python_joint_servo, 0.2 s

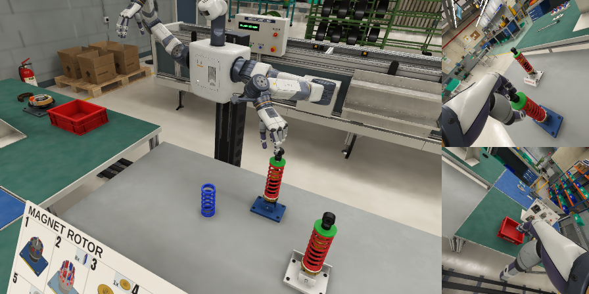R joints 39 113 21 120 -59 97 -144, 287 -349 509, 0 0 -100, 100 0 0, 96, tips 15 -12 123, 21 106 124, 4 106 125, -13 107 122, -28 104 102. L joints -44 90 56 122 47 -101 86, 443 536 282, 9 19 -98, -43 -88 -21, 30, tips 15 -16 125, 15 -78 125, 6 -43 74, -10 -40 66, -21 -39 59. Torso joints 648. Base. Camera 1177 845 783, -69 -48 -55, -60 80 4
right.servo_j([0.684, 1.964, 0.359, 2.102, -1.029, 1.687, -2.513])
right.gripper.move(0.096)
right.move_thumb(0.015, -0.012, 0.123)
right.move_index(0.021, 0.106, 0.124)
right.move_middle(0.004, 0.106, 0.125)
right.move_ring(-0.013, 0.107, 0.122)
right.move_little(-0.028, 0.104, 0.102)
left.servo_j([-0.767, 1.569, 0.976, 2.121, 0.812, -1.764, 1.498])
left.gripper.move(0.030)
left.move_thumb(0.015, -0.016, 0.125)
left.move_index(0.015, -0.078, 0.125)
left.move_middle(0.006, -0.043, 0.074)
left.move_ring(-0.010, -0.040, 0.066)
left.move_little(-0.021, -0.039, 0.059)
torso.move(0.648)
base.move(0.000, 0.000, 0.000)

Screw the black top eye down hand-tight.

right.servo_j([0.687, 1.963, 0.358, 2.103, -1.029, 1.689, -2.512])
left.servo_j([-0.753, 1.539, 0.980, 2.188, 0.810, -1.824, 1.523])
left.move_little(-0.022, -0.039, 0.059)
